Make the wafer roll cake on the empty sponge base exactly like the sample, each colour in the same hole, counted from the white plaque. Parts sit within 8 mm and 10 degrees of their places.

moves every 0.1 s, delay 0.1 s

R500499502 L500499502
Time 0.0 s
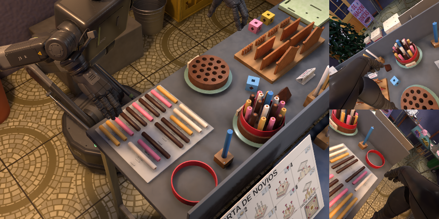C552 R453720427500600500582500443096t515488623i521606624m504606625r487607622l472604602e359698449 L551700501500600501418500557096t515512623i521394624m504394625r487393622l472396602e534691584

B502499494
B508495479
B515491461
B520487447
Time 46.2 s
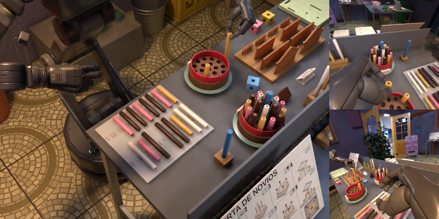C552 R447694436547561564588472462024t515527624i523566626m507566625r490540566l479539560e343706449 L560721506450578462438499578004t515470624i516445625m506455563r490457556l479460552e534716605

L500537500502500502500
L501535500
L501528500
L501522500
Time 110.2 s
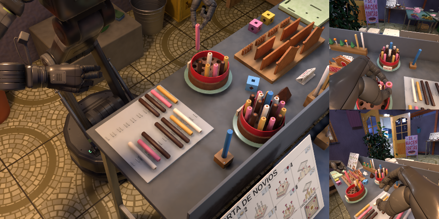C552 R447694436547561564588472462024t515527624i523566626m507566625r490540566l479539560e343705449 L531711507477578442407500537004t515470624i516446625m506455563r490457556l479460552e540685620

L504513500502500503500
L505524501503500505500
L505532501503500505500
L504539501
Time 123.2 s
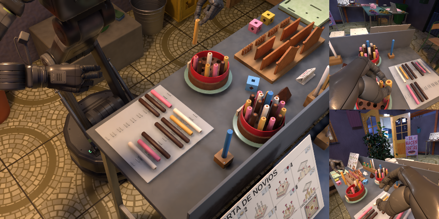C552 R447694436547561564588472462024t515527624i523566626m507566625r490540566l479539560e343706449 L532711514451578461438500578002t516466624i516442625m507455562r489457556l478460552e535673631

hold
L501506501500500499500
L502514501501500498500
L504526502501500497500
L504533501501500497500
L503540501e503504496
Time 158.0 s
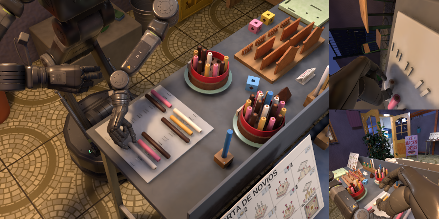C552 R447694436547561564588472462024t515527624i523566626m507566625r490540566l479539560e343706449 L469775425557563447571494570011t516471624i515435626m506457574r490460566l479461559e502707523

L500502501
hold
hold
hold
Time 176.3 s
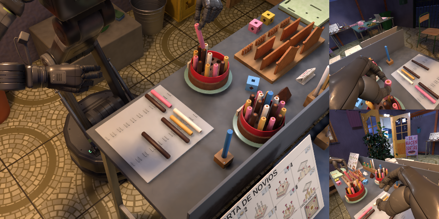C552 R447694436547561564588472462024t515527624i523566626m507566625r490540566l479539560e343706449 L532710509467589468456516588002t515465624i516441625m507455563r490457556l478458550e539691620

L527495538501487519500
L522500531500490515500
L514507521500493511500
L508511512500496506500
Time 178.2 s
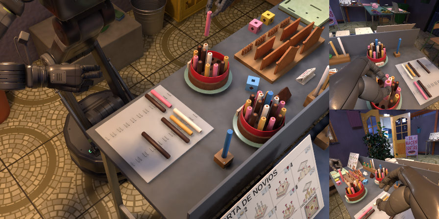C552 R447694436547561564588472462024t515527624i523566626m507566625r490540566l479539560e343706449 L543711525451578461438500578002t516465624i516441625m507455563r490457556l478459552e530677639

hold
hold
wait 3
L500507500499500499500
L501516500
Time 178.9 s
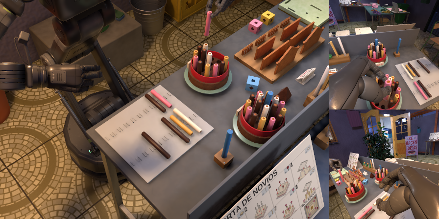C552 R447694436547561564588472462024t515527624i523566626m507566625r490540566l479539560e343706449 L543711525450578461438500578002t516465624i516441625m507455563r490457556l479460552e530677639

L501527500499500499500
L502534499499500499500
L501541499499500499500
L500543500
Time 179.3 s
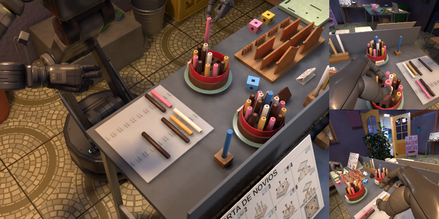C552 R447694436547561564588472462024t515527624i523566626m507566625r490540566l479539560e343706449 L543718525451578460438501578002t516465624i516441625m507455563r490457556l479460552e530679639

L500539501
L500532501
L500524501
L500519502
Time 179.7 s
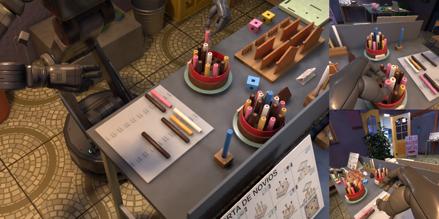C552 R447694436547561564588472462024t515527624i523566626m507566625r490540566l479539560e343706449 L543734525452578460438502578002t516465624i516441625m507455563r490457556l479460552e531683637

L499515501
L500511500
L500510500
L500509500
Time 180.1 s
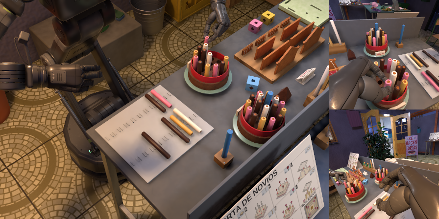C552 R447694436547561564588472462024t515527624i523566626m507566625r490540566l479539560e343706449 L543741525452578460438502578002t516465624i516441625m507455563r490457556l479460552e531685637

L500511500
L500513500
L500515500
L500514500
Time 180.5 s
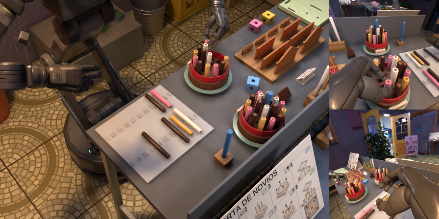C552 R447694436547561564588472462024t515527624i523566626m507566625r490540566l479539560e343706449 L543746525452578460438502578002t516465624i516441625m507455563r490457556l479460552e531687636

L500508500
L500503500
hold
hold
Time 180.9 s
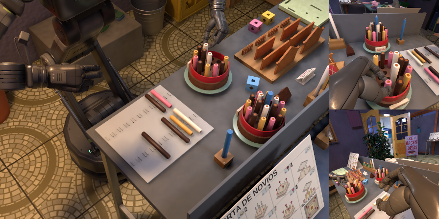C552 R447694436547561564588472462024t515527624i523566626m507566625r490540566l479539560e343706449 L543750525452578459438502578002t516465624i516441625m507455563r490457556l479460552e531689635

hold
L500498500t501494498i501506498l500501501
Lt499500500i500501500l500500501
Lt500501500i500499500l500499500
Lt500501500i500498500l500499500
Lt500502500i500498500
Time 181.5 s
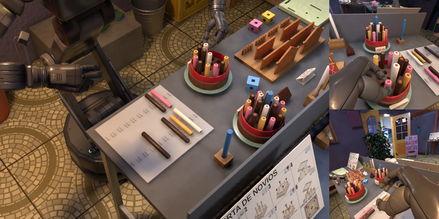C552 R447694436547561564588472462024t515527624i523566626m507566625r490540566l479539560e343706449 L543750525452578460438502578004t516467625i516440626m507455563r490457556l478460553e531689635

L500497500t500502500i499498500
L500490500t500504500i499496500m500501504r500502504l500500502
L500481500r500501503
L499470499500500499500t500502500m500501508r500502507l501502503
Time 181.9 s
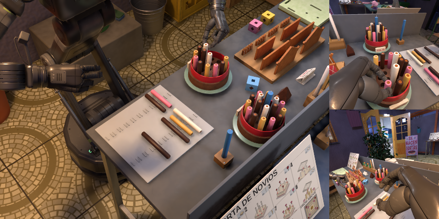C552 R447694436547561564588472462024t515527624i523566626m507566625r490540566l479539560e343706449 L543749525452578460438502578007t516469625i516438626m507455563r490457556l478459553e531689636

L498464497500501498500t499501500r500501504l501502503
L493467489500505493500r500500504l501501503
L488475480500509488500m499499503r500500502e506504491
L481486471500513482500m499500502r500500502l500500502
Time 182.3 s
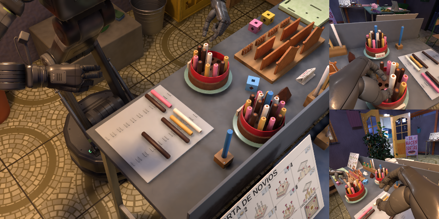C552 R447694436547561564588472462024t515527624i523566626m507566625r490540566l479539560e343705449 L542737524454580460439505579011t515472625i515435626m507457571r490459563l479461557e531684637

L478492466500515478500m500500502
L475499463500516476500m500500502r500500502l500500502
L475501462499516476500r500501501
L475504462499516476500r500501501
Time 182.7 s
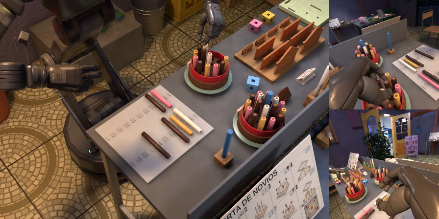C552 R447694436547561564588472462024t515527624i523566626m507566625r490540566l479539560e342705449 L535734512470590468459518589011t515472625i515435626m506457573r490459565l478461559e535692628

L475507463499516475500
L475510463500517475500
L475513463500517475500
L475516464499516475500
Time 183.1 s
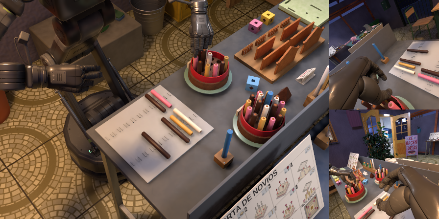C552 R447694436547561564588472462024t515527624i523566626m507566625r490540566l479539560e343705449 L526736498494595471487528595011t515472625i515435626m506456574r490460566l479461560e538703613

L475518464499516476500e499521458
L475521465499516476500e497519458
L476524465500517475500
L475527466500517475500
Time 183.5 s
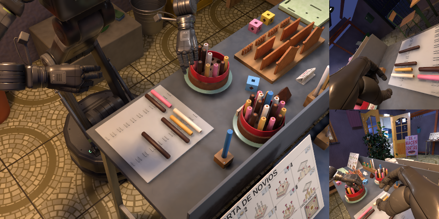C552 R447694436547561564588472462024t515527624i523566626m507566625r490540566l479539560e343706449 L518743483518593469517528594011t515472625i515435626m506456574r490460566l479461560e538712596

L476528465499516476500
L476530466499516476500
L476533466499516476500
L477533468499516476500
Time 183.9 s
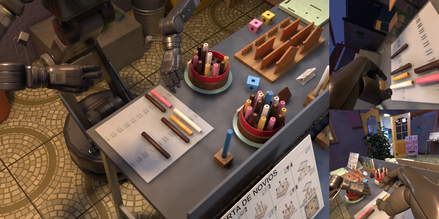C552 R447694436547561564588472462024t515527624i523566626m507566625r490540566l479539560e343706449 L510752471537585463542520589011t515472625i515435626m506456574r490460566l479461560e533719580

L478532469500515478500
L482528474500513481500
L486524479500511485500
L490520486499508489500
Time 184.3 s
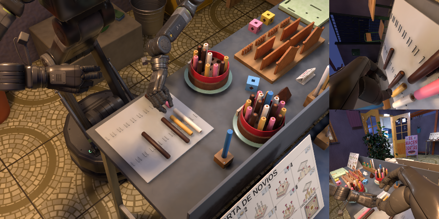C552 R447694436547561564588472462024t515527624i523566626m507566625r490540566l479539560e343706449 L502765458553571454563504578011t515472625i515435626m506456574r490460566l479461560e527724567

L493515492499505494500
L496509497500502497500
hold
hold
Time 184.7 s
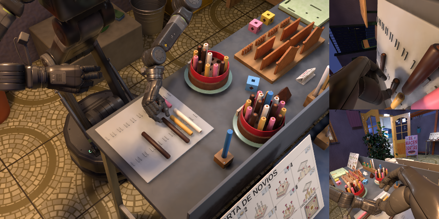C552 R447694436547561564588472462024t515527624i523566626m507566625r490540566l479539560e343706449 L498772452557563448570495571011t515472625i515435626m506456574r490460566l479461560e523726563

hold
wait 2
L501498502
hold
hold
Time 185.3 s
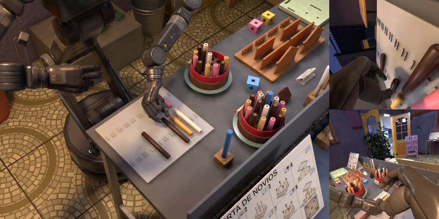C552 R447694436547561564588472462024t515527624i523566626m507566625r490540566l479539560e343706449 L498772452558563448570495571011t515472625i515435626m506456574r490460566l479461560e523726562

hold
L501504501
L500508501
L500511501
L500510501
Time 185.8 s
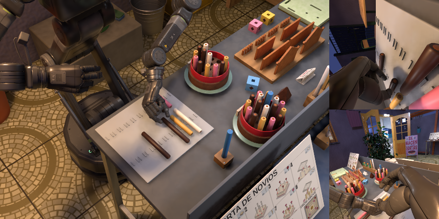C552 R447694436547561564588472462024t515527624i523566626m507566625r490540566l479539560e343706449 L498774452558563448570494571011t515472625i515435626m506456574r490460566l479461560e522727563

L500507501
hold
hold
hold
